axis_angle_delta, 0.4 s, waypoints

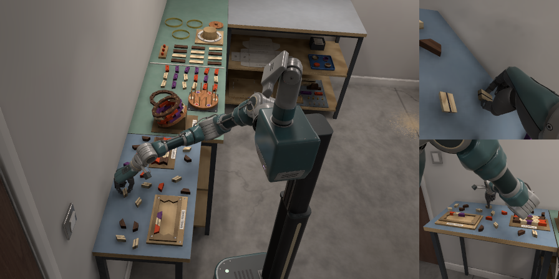R 621 -214 23, 4 0 -100, 99 11 4, 7, tips 15 30 125, 16 60 126, 7 43 74, -10 41 66, -22 39 60. Base. Camera 570 1023 1433, -18 -72 -67, -98 20 5

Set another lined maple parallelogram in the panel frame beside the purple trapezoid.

position: -0.5 0.4 2.8; rotation: -0.03 -0.35 -0.93 1.1; gripper: 0.0; thumb: 0.1 1.4 -0.5; index: 0.2 -1.3 -0.5; middle: 0.0 0.0 -0.5; ring: 0.0 0.0 -0.5; little: 0.1 0.1 -0.3
base: 0.0 0.0 0.0
